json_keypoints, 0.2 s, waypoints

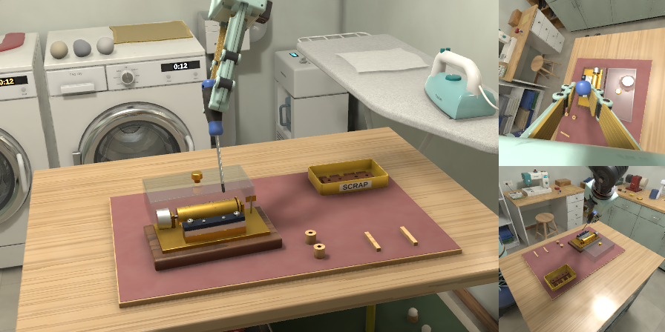R 592 -572 259, 33 50 -80, 14 -86 -48, 32. Camera 755 580 652, -17 -90 -41, -98 20 -3
{"arm": {"points": [552.7, -632.2, 355.4, 588.5, -549.7, 271.8, 595.6, -594.5, 246.8]}}

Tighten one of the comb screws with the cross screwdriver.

{"arm": {"points": [592.9, -590.5, 381.7, 619.5, -529.2, 281.6, 628.2, -546.1, 275.5]}}
